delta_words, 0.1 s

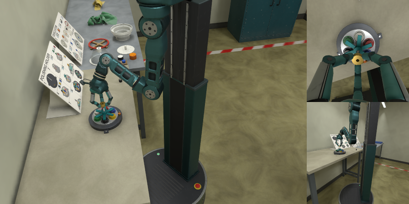R -306 900 1049, 0 100 0, 72 0 69, 26, tips 0 -21 152, 18 10 152, -19 11 151. Base. Camera 1018, -3 65 76, 100 4 0

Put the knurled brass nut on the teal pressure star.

R down 3 tipaway 0 close 15t500516493i481491490m518492491 B500500500
